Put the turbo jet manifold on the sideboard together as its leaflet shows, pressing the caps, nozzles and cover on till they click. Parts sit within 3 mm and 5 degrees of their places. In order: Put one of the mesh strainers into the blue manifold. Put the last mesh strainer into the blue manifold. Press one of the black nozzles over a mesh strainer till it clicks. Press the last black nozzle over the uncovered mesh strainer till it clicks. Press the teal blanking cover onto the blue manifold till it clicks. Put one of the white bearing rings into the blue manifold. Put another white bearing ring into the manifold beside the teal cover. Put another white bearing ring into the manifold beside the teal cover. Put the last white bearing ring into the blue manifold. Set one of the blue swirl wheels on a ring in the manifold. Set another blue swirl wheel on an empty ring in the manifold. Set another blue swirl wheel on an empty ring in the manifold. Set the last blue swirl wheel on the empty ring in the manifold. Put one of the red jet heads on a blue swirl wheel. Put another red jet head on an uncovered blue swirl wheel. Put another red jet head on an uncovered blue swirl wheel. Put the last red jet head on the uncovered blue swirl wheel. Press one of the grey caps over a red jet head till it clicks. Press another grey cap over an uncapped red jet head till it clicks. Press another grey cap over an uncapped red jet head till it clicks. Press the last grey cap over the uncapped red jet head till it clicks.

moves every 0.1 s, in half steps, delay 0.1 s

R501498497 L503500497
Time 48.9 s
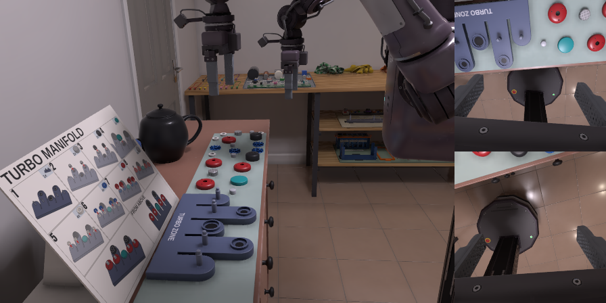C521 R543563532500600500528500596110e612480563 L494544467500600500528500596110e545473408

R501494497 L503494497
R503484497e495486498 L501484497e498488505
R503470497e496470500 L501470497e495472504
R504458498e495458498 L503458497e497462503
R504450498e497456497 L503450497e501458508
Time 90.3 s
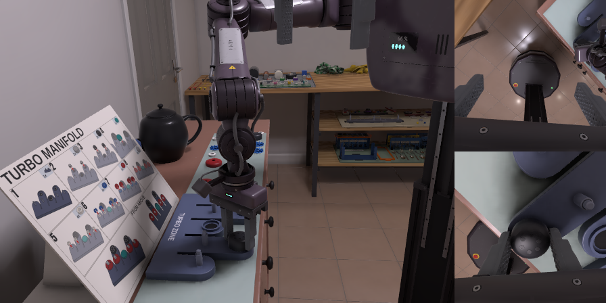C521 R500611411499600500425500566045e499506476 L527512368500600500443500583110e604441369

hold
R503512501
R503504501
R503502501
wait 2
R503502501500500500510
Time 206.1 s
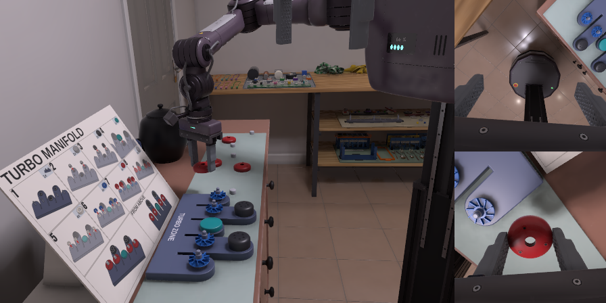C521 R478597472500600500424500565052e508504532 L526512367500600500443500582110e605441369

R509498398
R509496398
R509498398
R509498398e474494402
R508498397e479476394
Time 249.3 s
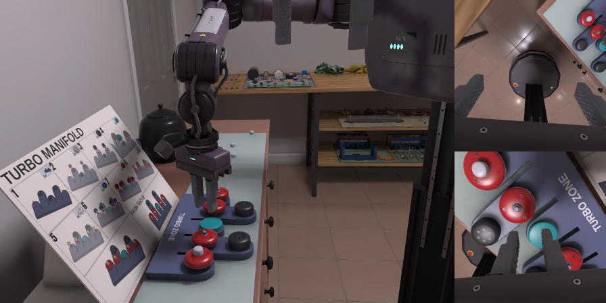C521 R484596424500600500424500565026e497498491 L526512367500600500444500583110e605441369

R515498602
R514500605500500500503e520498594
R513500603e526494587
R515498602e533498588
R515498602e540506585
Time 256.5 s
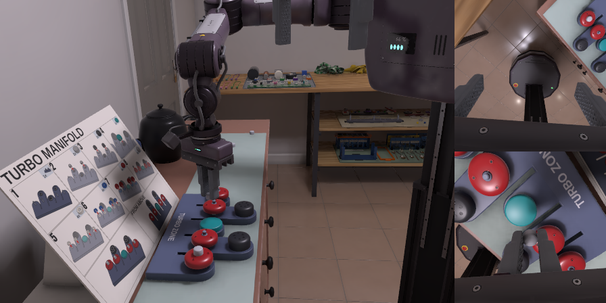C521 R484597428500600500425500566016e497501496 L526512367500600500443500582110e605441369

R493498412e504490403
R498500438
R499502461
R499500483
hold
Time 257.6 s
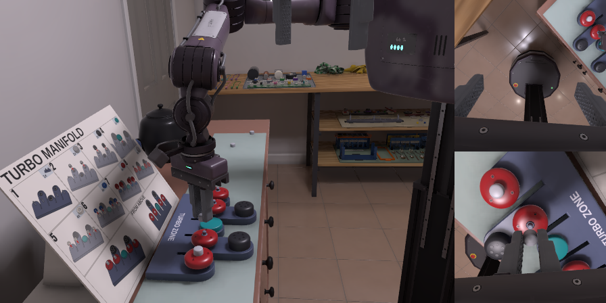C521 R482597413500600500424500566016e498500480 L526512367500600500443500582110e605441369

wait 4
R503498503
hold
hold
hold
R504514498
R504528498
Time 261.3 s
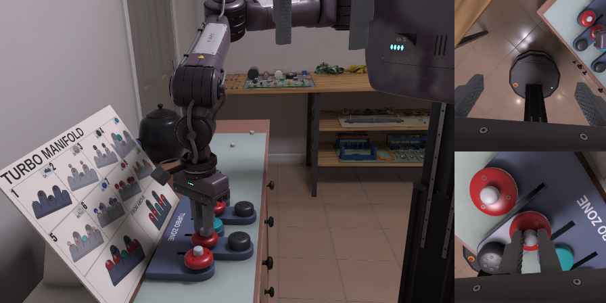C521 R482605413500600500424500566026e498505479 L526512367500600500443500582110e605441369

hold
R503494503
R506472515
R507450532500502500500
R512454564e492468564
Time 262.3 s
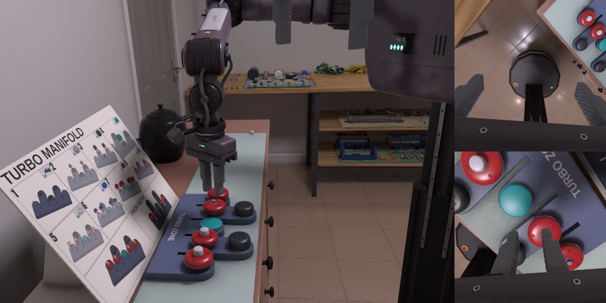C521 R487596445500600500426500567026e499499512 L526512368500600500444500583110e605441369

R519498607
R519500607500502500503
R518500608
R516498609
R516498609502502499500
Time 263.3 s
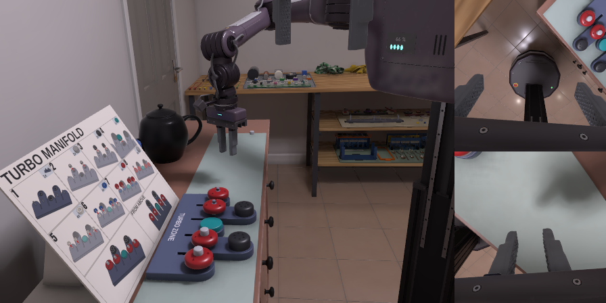C521 R494596502500600500428500569029e533504557 L526512367500600500443500583110e605441369

R509498607e572484532
R508500610503502501500e560464523 Le493500499
R505498609503502501500e555468516
R505498609e554484514
R505498609500502500500
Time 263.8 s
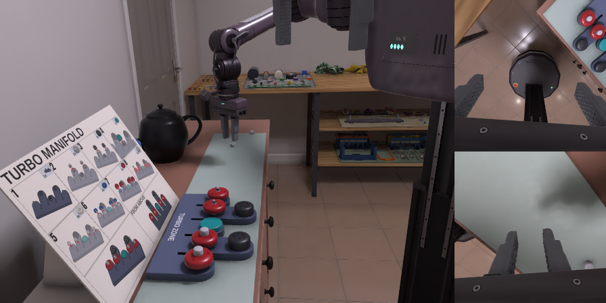C521 R496596535500600500429500570029e557499567 L526512367500600500443500583110e604441369

R505500609
R507504608
R505512604501502502500
R505528589e500504500
R504544572500502500500e487512499
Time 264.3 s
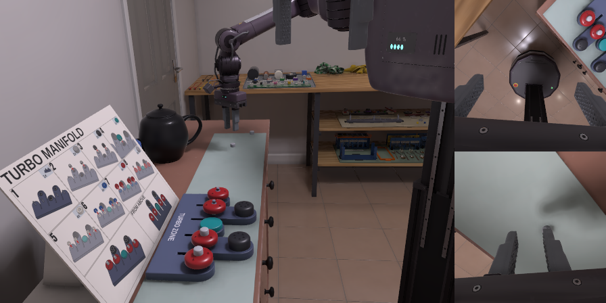C521 R497598562500600500430500571029e563496568 L526512367500600500443500583110e604441369

R502546540
R502536514
R503518501
hold
hold
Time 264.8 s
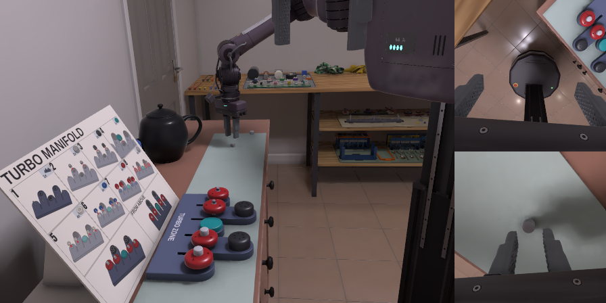C521 R497608570500600499430501572029e560499567 L526512367500600500443500582110e604441369

hold
hold
hold
R501500497
hold
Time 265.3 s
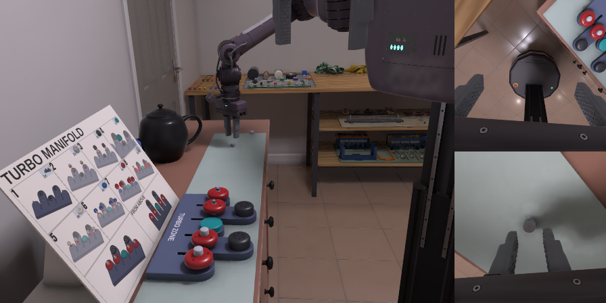C521 R497608570500600500430500572029e560499567 L526512367500600500443500583110e604441369

R503498497
hold
hold
hold
R503518501
R502538499
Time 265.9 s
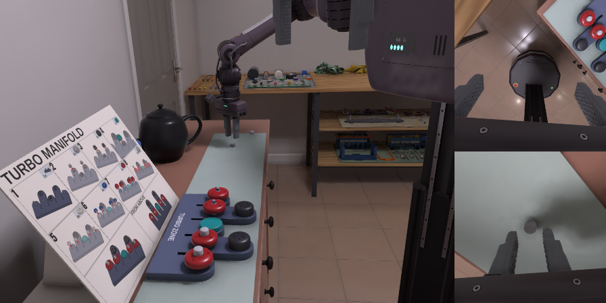C521 R497608569500600500430500572029e560499567 L526512367500600500443500582110e604441369

R502538499
R502526499
R504510498
hold
hold
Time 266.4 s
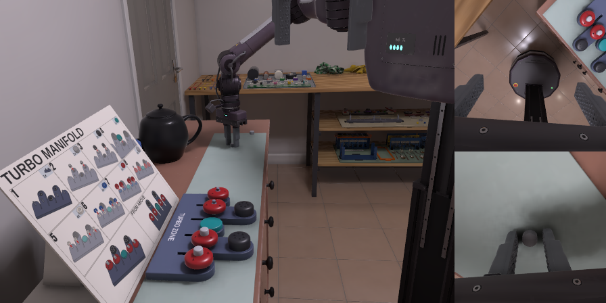C521 R497616569500600500430501572029e556500567 L526512367500600500443500583110e605441369

R502498499501500502470
R502500499
hold
hold
hold
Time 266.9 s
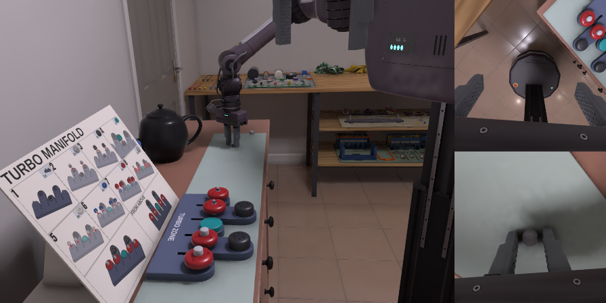C521 R497616569499600500430500572029e556500567 L526512367500600500443500583110e604441369

hold
hold
hold
R502466499
R503434497e528490505
R510414483e536490504
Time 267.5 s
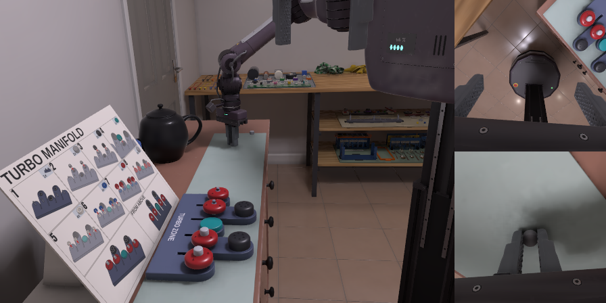C521 R496611569499600500430500572016e560499567 L526512367500600500443500582110e605441369

R512412462
R515440433501498497500
R512474406
R504494392500498500500
R497500390498498501500e469514498
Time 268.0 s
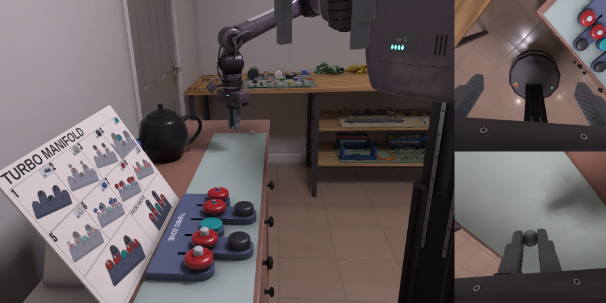C521 R499596552500600501430500571016e564497568 L527512367500600500443500582110e604441369

R493500392e451518492
R491498393500498500500e439514489
R493498392e430514484
R491496391500498500500e423512478
R489498392498496501500e418512470
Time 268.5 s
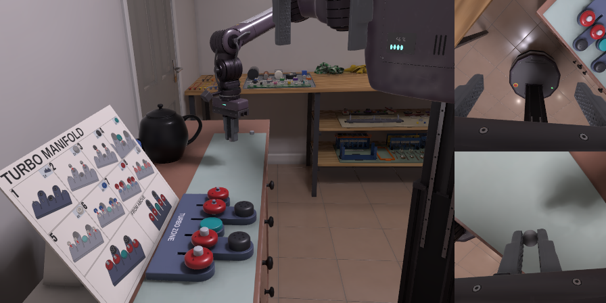C521 R496596522500600501429500570016e548501564 L526512367500600500443500583110e604441369

R489498392
R489498392
R490498394500498500500
R490498394
R490498394500498500500
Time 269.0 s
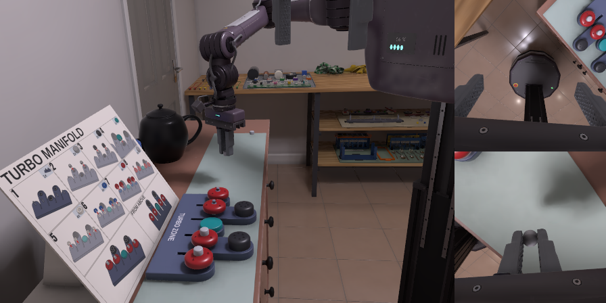C521 R492596493500600500427500568016e524504551 L526512367500600500444500583110e605441369

R488498394
R487498393498498501500
R490498394e435506408
R490498395500498500500e441504403
R491498402e452498407
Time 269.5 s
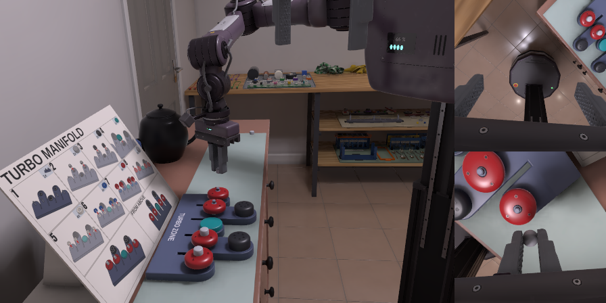C521 R488596463500600500426500567016e505506528 L526512367500600500443500582110e605441369

R493500416500498500500e463492413
R494500440e477490436 Le493502505
R497502462498498501500
R499500483
R503498497
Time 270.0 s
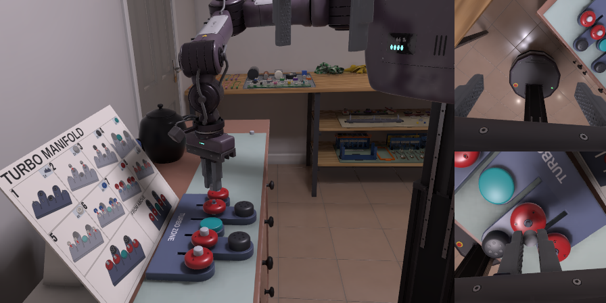C521 R486597446500600500425500566016e500504514 L526512367500600500443500582110e605441369

hold
hold
hold
hold
hold
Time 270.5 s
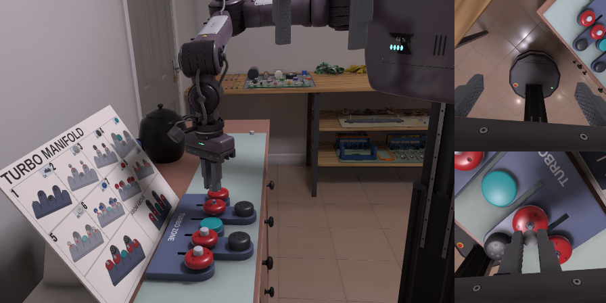C521 R486597445500600500425500566016e500504514 L526512367500600500444500583110e605441369

hold
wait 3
R504496500
hold
hold
hold
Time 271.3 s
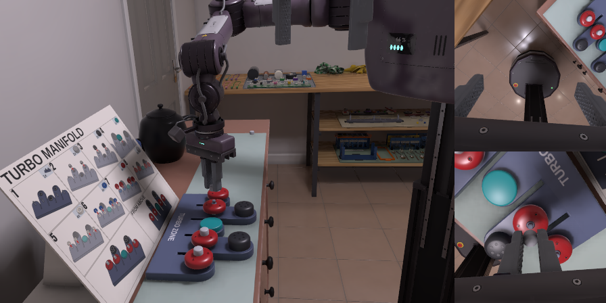C521 R486597445500600500425500566016e500504514 L526512367500600500443500583110e605441369

R503514501
R503528501
R502528499
R502518499
R504514500
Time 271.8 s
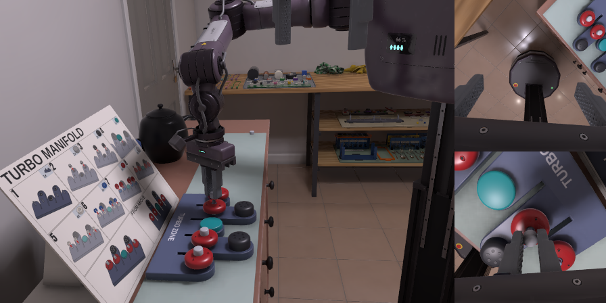C521 R486603446500600500425500566016e500507513 L526512367500600500443500583110e605441369

R504510500
R504510498
R503512501
R503508501
hold
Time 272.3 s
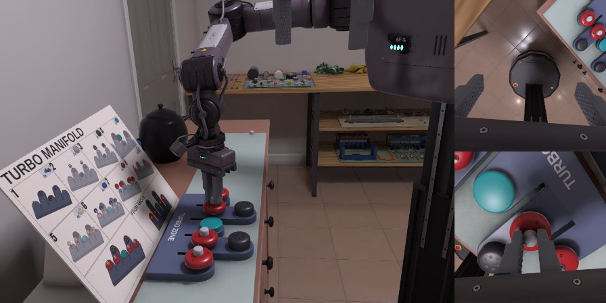C521 R486605445500600500425500566016e500508513 L526512367500600500443500582110e605441369

hold
R503510501
R503516501
R503520501
R503524501
hold
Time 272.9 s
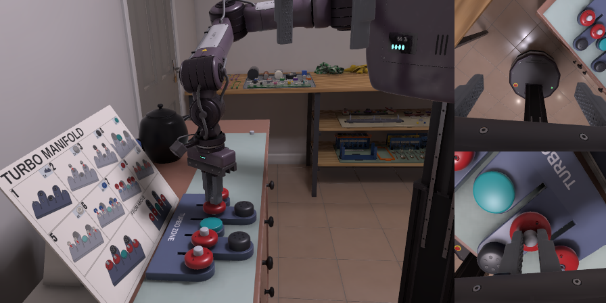C521 R486605445500600500425500566016e500508512 L527512368500600500444500583110e605441369

hold
R503512501
R504502500
hold
R504500500
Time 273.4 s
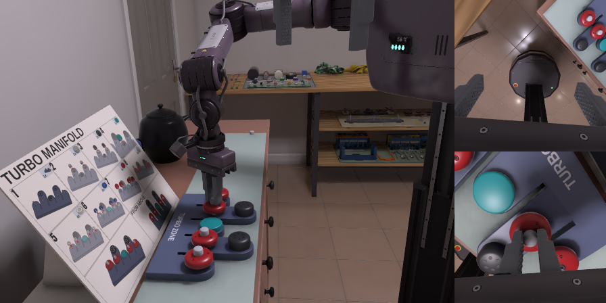C521 R486606445500600500425500566016e500508512 L526512367501600500443500582110e604441370

hold
hold
R504500500500500500510
hold
hold
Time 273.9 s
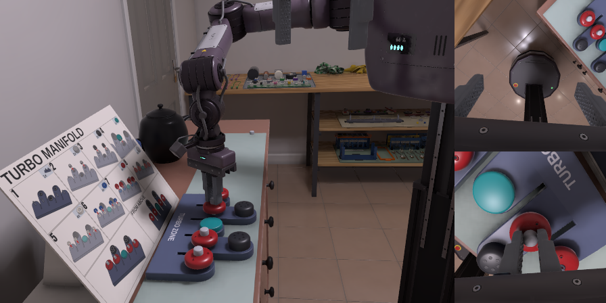C521 R486606445500600500425500566016e500508512 L526512367500600500443500582110e605441369

hold
R503494503
R505472511
R506452525
R513454555
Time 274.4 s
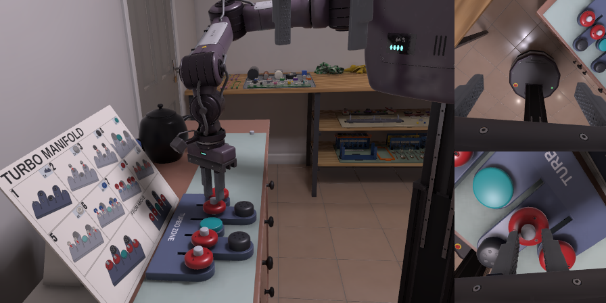C521 R486601448500600500425500566026e501506516 L526512367500600500443500582110e605441369

R519466585
R523482601
R522492604
R522498604
R523498601
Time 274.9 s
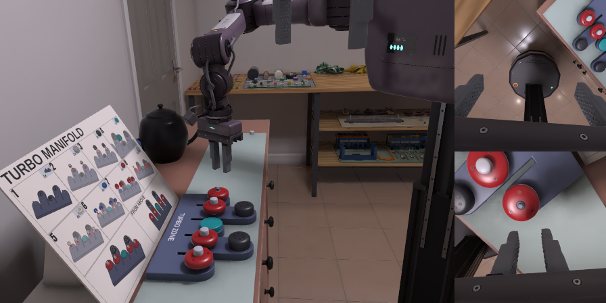C521 R491596472500600499425500566026e511504536 L526512368500600500444500583110e605441369

R523498599
R521500600502500499503
R521500602
R522498604e588500554
R522498604e592504548 Le492506508
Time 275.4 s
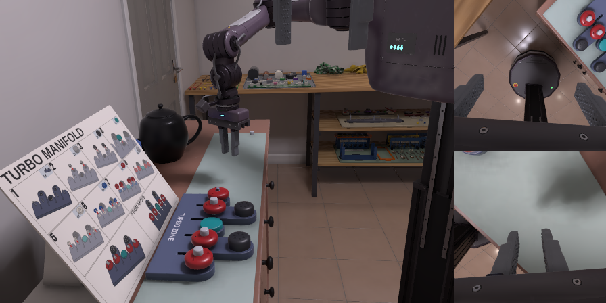C521 R497596503500600500425500566029e537503560 L526512367500600500443500583110e605441370

R523498601e585492538
R523498601e578472525
R521500602e569468519
R519498601e570476516
R520498602501500502500e565484509
